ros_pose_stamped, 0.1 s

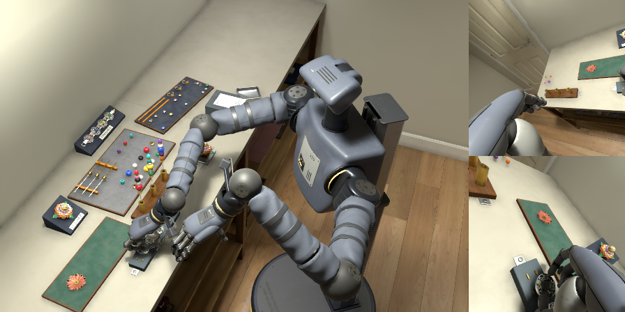R 665 24 37, 4 1 -100, 100 -6 4, 20, tips 17 22 107, 17 70 108, 6 45 63, -10 43 56, -22 41 51. L 531 301 374, 0 0 -100, -100 0 0, 96, tips 15 12 123, 21 -106 124, 4 -106 125, -13 -107 122, -28 -104 102. Base. Camera 676 1073 1420, -20 -69 -69, -96 27 1
right_pose: {position: {x: 0.6647, y: 0.0239, z: 0.0373}, orientation: {x: 0.729, y: 0.684, z: 0.016, w: 0.011}}
right_gripper: {position: 0.0200}
right_thumb: {thumb_x: 0.0170, thumb_y: 0.0224, thumb_z: 0.1067}
right_index: {index_x: 0.0170, index_y: 0.0699, index_z: 0.1083}
right_middle: {middle_x: 0.0064, middle_y: 0.0448, middle_z: 0.0626}
right_ring: {ring_x: -0.0100, ring_y: 0.0432, ring_z: 0.0558}
right_little: {little_x: -0.0217, little_y: 0.0414, little_z: 0.0508}
left_pose: {position: {x: 0.5313, y: 0.3008, z: 0.3741}, orientation: {x: 0.707, y: -0.707, z: 0.000, w: 0.001}}
left_gripper: {position: 0.0960}
left_thumb: {thumb_x: 0.0151, thumb_y: 0.0120, thumb_z: 0.1231}
left_index: {index_x: 0.0211, index_y: -0.1057, index_z: 0.1242}
left_middle: {middle_x: 0.0040, middle_y: -0.1062, middle_z: 0.1253}
left_ring: {ring_x: -0.0125, ring_y: -0.1069, ring_z: 0.1215}
left_little: {little_x: -0.0281, little_y: -0.1044, little_z: 0.1022}
base: {forward: 0.0000, left: 0.0000, turn_left: 0.000}

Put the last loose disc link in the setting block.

right_pose: {position: {x: 0.6648, y: 0.0239, z: 0.0261}, orientation: {x: 0.729, y: 0.684, z: 0.011, w: 0.011}}
right_gripper: {position: 0.0047}
right_thumb: {thumb_x: 0.0170, thumb_y: 0.0258, thumb_z: 0.1052}
right_index: {index_x: 0.0179, index_y: 0.0650, index_z: 0.1065}
right_middle: {middle_x: 0.0065, middle_y: 0.0449, middle_z: 0.0625}
right_ring: {ring_x: -0.0101, ring_y: 0.0435, ring_z: 0.0556}
right_little: {little_x: -0.0211, little_y: 0.0405, little_z: 0.0514}
left_pose: {position: {x: 0.5313, y: 0.3006, z: 0.3741}, orientation: {x: 0.707, y: -0.707, z: 0.000, w: 0.001}}
base: {forward: -0.0003, left: 0.0000, turn_left: 0.000}
